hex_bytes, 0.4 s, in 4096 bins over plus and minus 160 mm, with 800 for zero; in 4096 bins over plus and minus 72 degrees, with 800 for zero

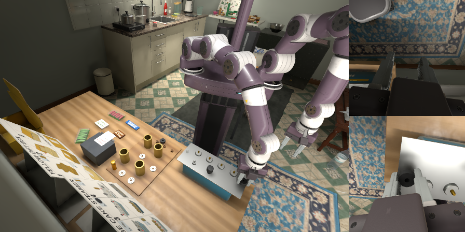R 318 638 381, 0 100 0, -96 0 27, 28. L 534 574 497, 0 100 0, 71 0 -70, 45. Base. Camera 746, 4 64 77, 100 -6 0

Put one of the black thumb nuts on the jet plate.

7FD7F78618008008009878057FD8008047FF8008D0800800800
